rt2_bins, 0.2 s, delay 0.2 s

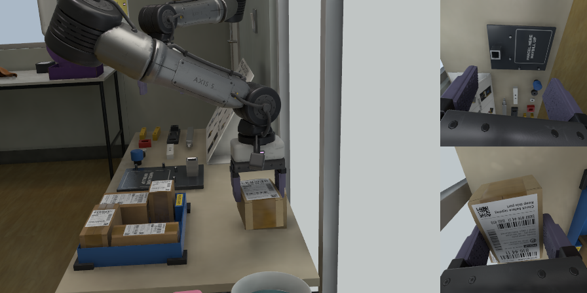R 400 -516 126, 0 0 -100, -100 -9 0, 73. L 198 -139 268, 0 -3 -100, -99 15 0, 94. Base. Camera 319 -1421 496, 1 96 -29, 100 -3 -5

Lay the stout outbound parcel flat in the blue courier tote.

0 96 142 131 128 128 125 68 128 128 128 128 128 128 0 128 128 128
